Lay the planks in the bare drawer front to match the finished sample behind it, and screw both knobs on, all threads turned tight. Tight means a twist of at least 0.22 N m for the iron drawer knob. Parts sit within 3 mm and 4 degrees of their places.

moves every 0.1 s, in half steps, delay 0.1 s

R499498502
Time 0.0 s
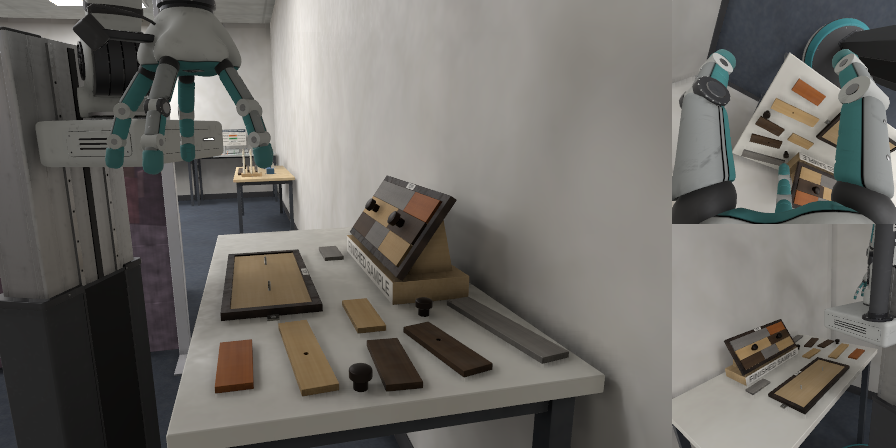C512 R463507381500600500518500598158t500410647i585472647m553573647r447573647l415472647e416384449

Ri502499499l498499499
Ri510497495l490497495
Ri519494489l481494489
Ri518494489l482494489
Ri516495489l484495489
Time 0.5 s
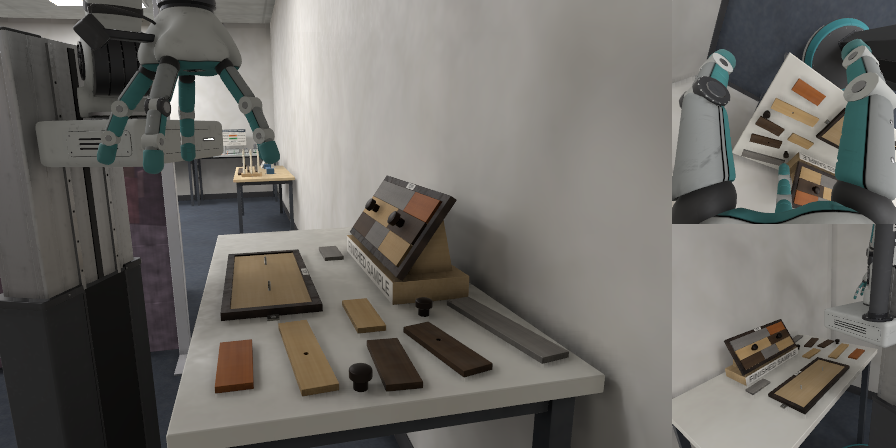C512 R463506381500600500518500598158t500410647i598468640m553573647r447573647l402468640e416384449

Ri512496491l488496491
Ri507498494l493498494
Ri504499496l496499496
hold
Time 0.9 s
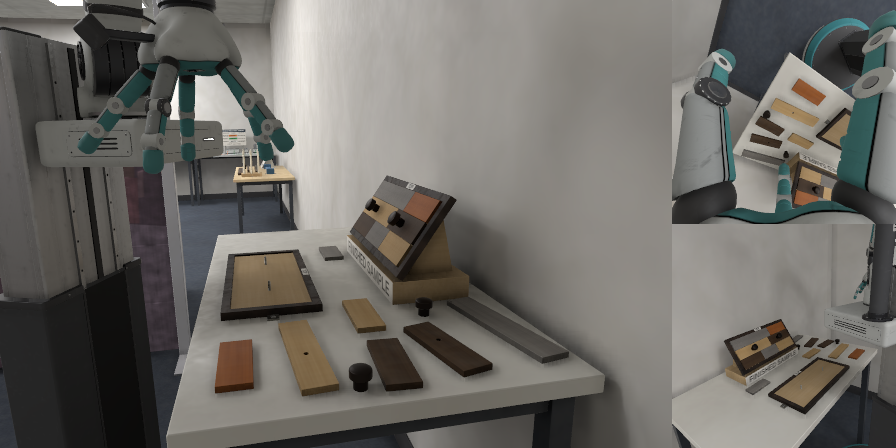C512 R463506381500600500518500598158t500410647i611464630m553573647r447573647l389464630e416384449

R497504501
R497518501e501518498
R498536499e501536498
R499548502e501546498
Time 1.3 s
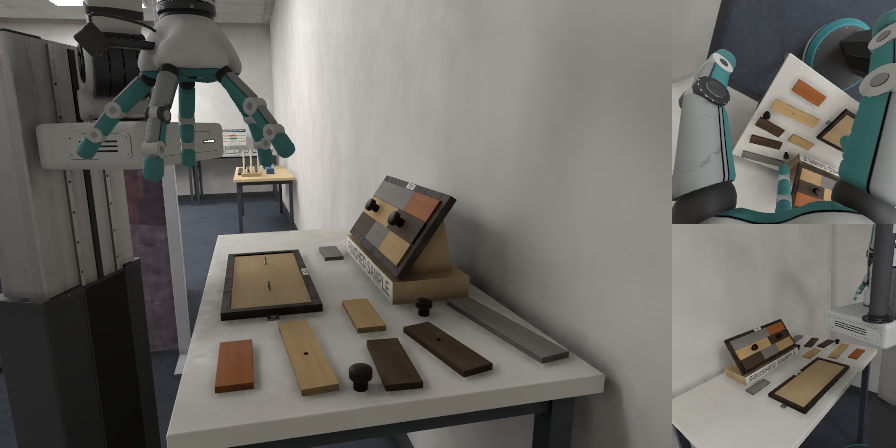C512 R463510381500600500518500598158t500410647i613464629m553573647r447573647l387464629e416386449

R499548502e501544498
R499544502e501542498
R498538499e500540500
R498526499e496538507
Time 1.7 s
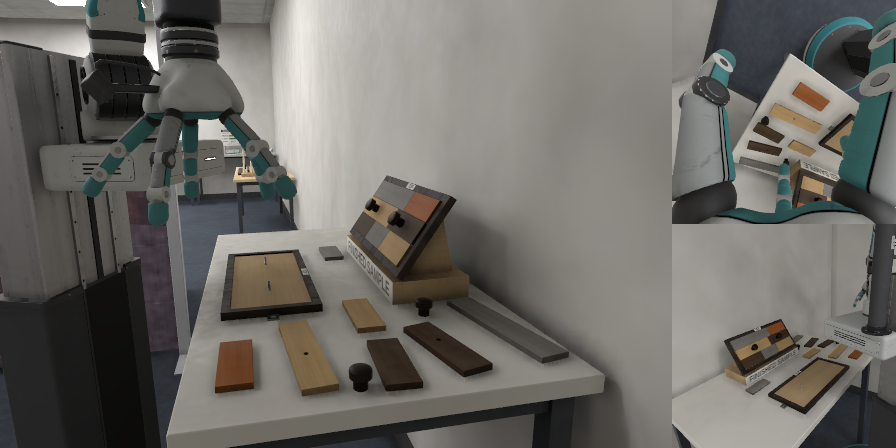C512 R463520381500600500518500598158t500410647i613464629m553573647r447573647l387464629e417395448

R499510502
hold
hold
hold
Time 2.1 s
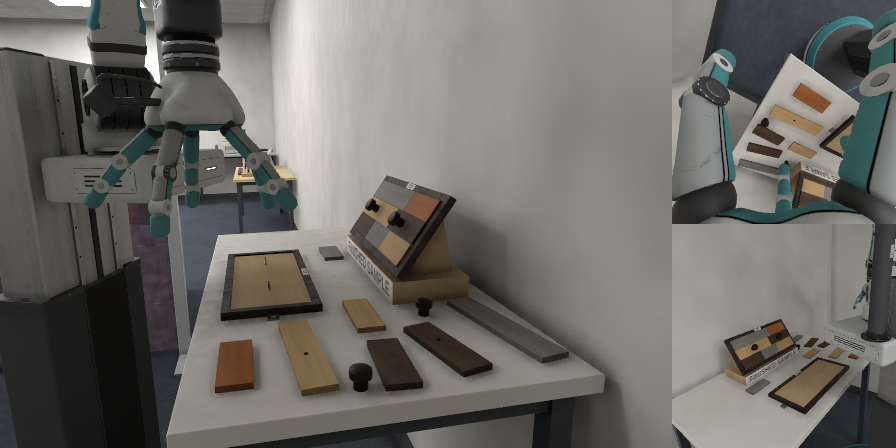C512 R463522381500600500518500598158t500410647i613464629m553573647r447573647l387464629e416400449

hold
R515506510500504500500t500503500m499498500r501498500
R536514522500510500500t500506500m497495500r503495500
R557522533500516500500t500509500m495493500r505493500
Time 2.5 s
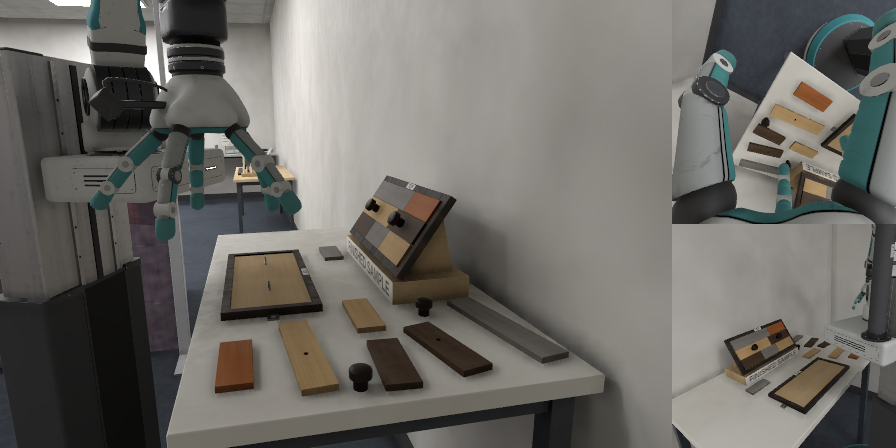C512 R465523382500600500520500598158t500412647i613464629m552571647r448571647l387464629e417400449

R572528543500520500500t500510500m494492500r506492500
R582532550500522500500t500510500m494492500r506492500
R587534554501522498500t500507500m494491500r506491500
R588534552499522497500t500505500m494491500r506491500
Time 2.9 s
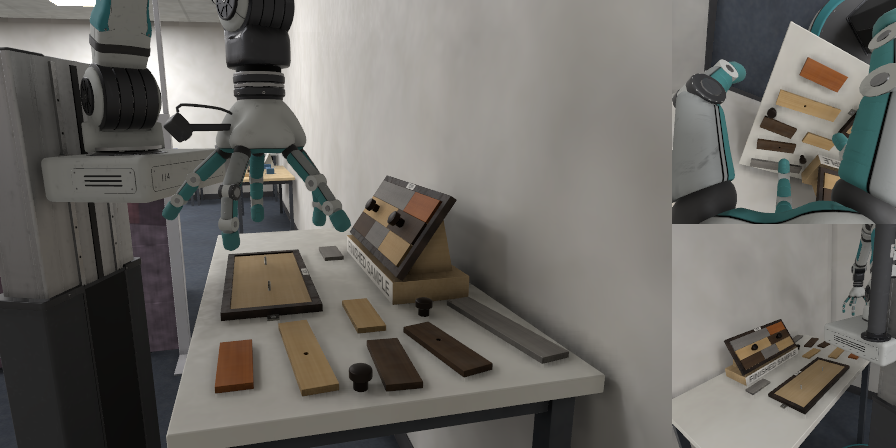C512 R481530392499600500535500594136t500424647i613464629m545562647r455562647l387464629e424403448

R588534552499524497500t500505500m493491500r506491500
R587534554501524498500t500506500m493491500r507491500
R585534552501524498500t500507500m493491500r507491500
R586534551501522498500t500508500m493491500r507491500
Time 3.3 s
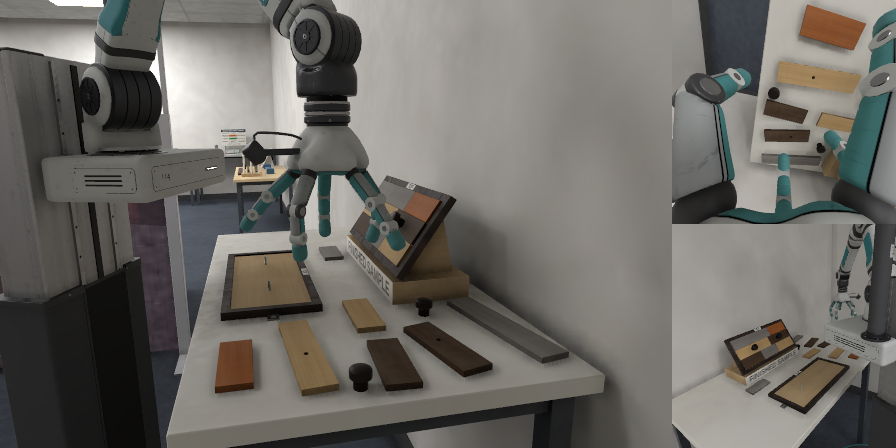C512 R501537403499600500551500586114t500431647i613464629m537551647r463551647l387464629e436407447

R588532552499522497500t500508500m493491500r507491500
R587532554499524497500t500508500m493491500r507491500
R585534552501524498500t500508500m497496500r504495500
R586534551501524498500t500508500m497496500r503496500
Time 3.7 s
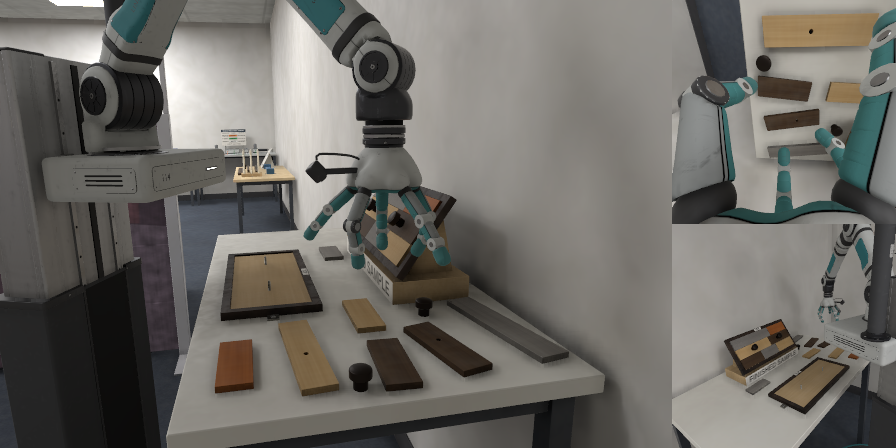C512 R520545414500600500565500576090t500441647i613464629m529540647r471540647l387464629e449415448

R586534551501524498500t500509500m498497500r502497500
R586534551501522498500t500510500
R586532551499522497500t500508498i499500501m495493498r505493498l501500501
R586532551499524497500t500501500i500500501m499499500r501499500l500500501
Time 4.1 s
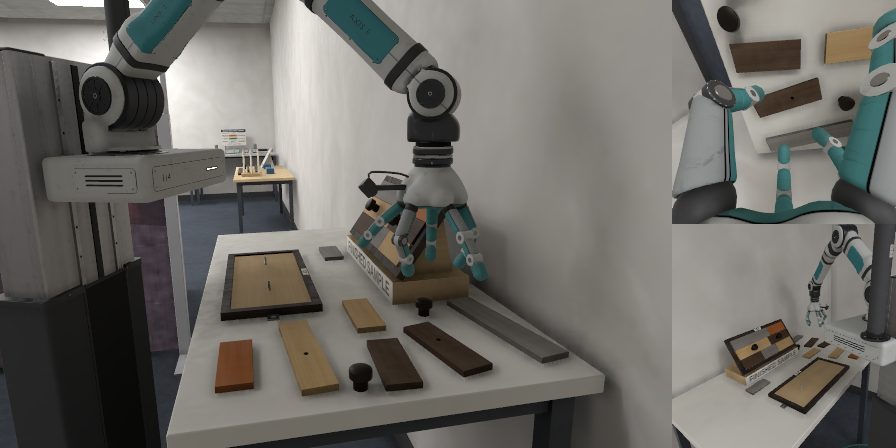C512 R540553425500600500577500563078t500452647i613464629m527537647r473537647l387464629e462425451

R585534552501524498500t500502500
R588534552501524498500
R586532551501522498500t500502500m501501500r499501500
R580530546498520499500
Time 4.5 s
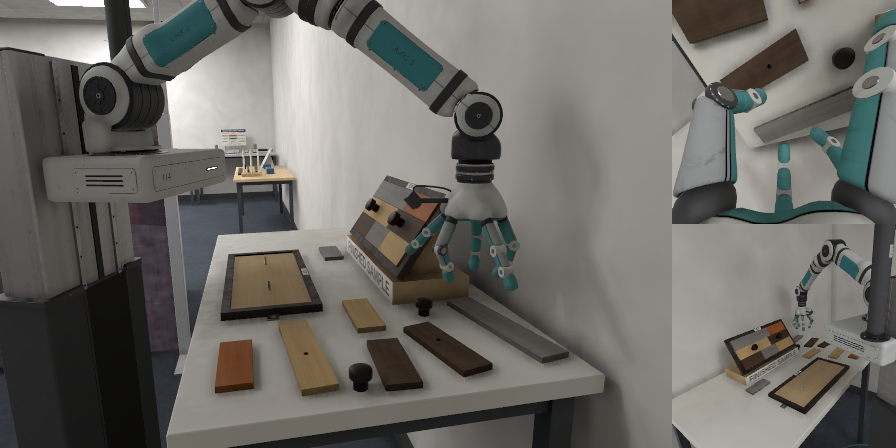C512 R559560437500600500588500548074t500455647i613463629m526536647r474536647l387463629e474440455

R570528542498520499500
R555522532501516498500
R538514523501510498500
R518506509
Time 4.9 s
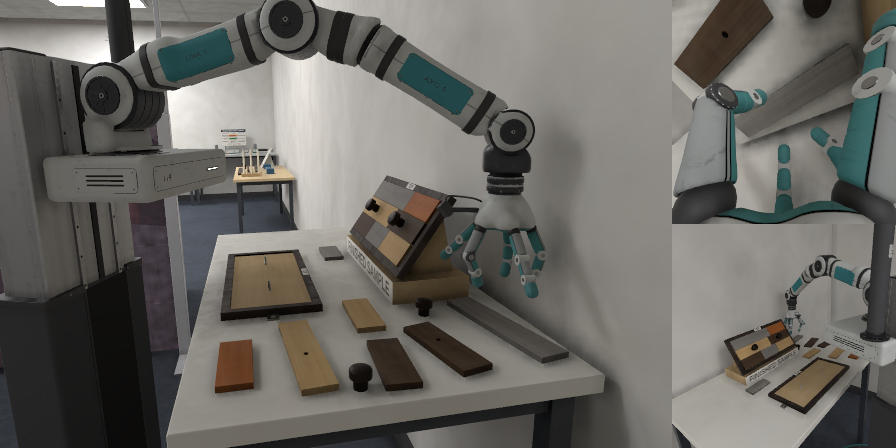C512 R573566445499600500593501536074t500455647i613464629m526537647r474536647l387463629e483456460

R503500502
hold
R497496498501500498500
hold
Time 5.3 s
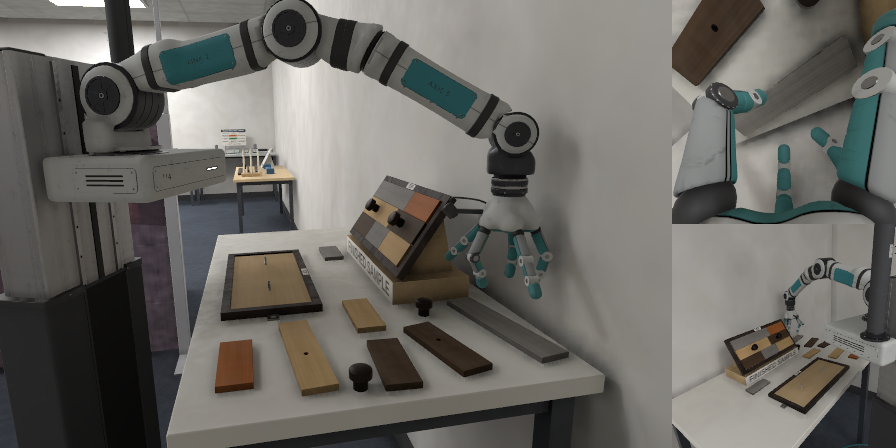C512 R575567446500600500593500536074t500455647i613464629m526537647r474536647l387463629e484460460

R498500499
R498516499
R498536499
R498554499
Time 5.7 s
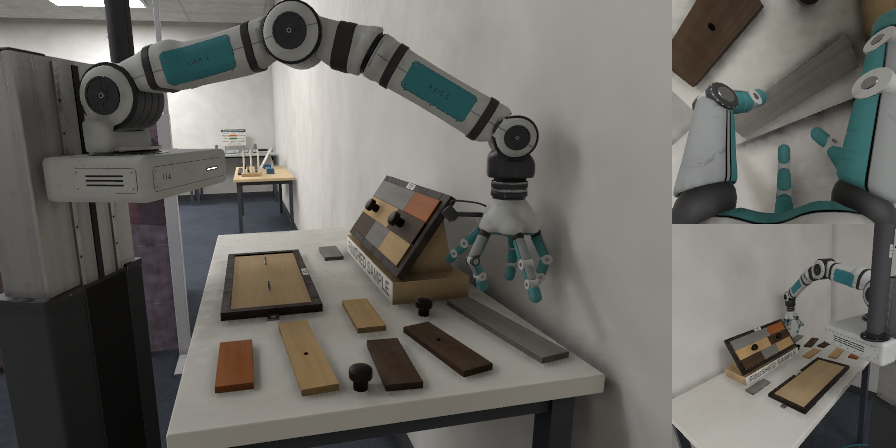C512 R575569446500600500594500535074t500455647i613464629m526537647r474536647l387463629e484461460

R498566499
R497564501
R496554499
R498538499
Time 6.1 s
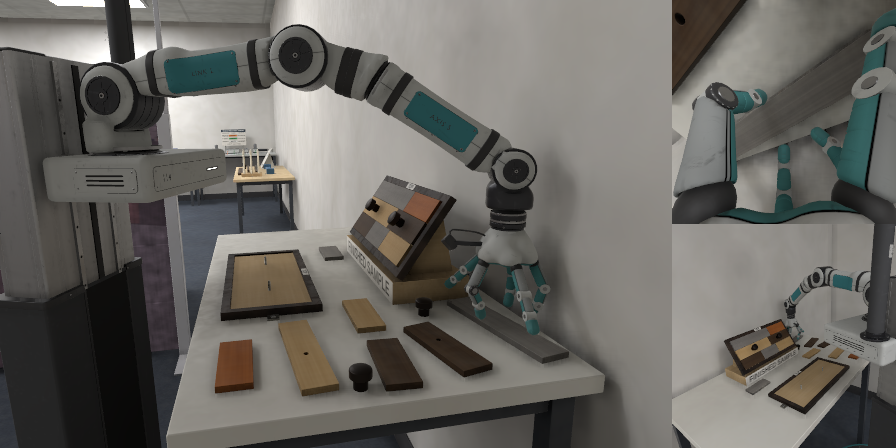C512 R575583446500600500593500535074t500455647i613464629m526537647r474536647l387463629e486470460

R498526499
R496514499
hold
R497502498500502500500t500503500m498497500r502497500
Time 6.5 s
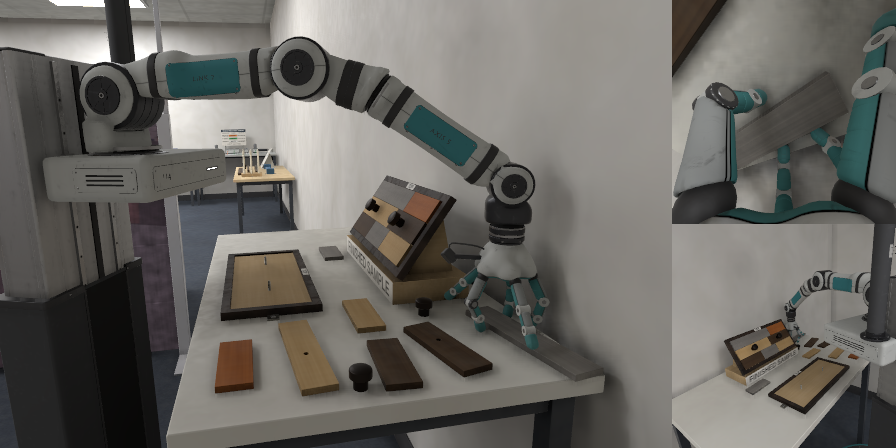C512 R575588446500600500593500535074t500455647i613464629m526536646r474536646l387463629e487475460

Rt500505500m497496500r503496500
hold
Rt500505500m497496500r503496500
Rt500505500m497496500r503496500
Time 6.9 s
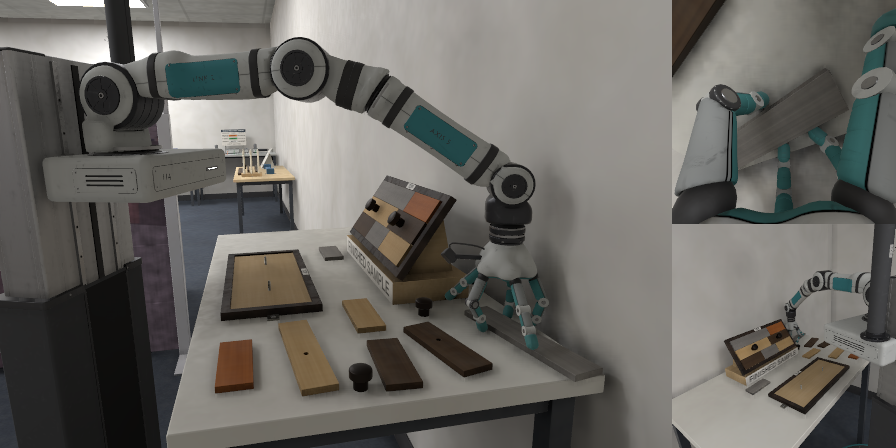C512 R575588446500600500594500535067t500459647i613464629m524533646r476534647l387463629e487475460

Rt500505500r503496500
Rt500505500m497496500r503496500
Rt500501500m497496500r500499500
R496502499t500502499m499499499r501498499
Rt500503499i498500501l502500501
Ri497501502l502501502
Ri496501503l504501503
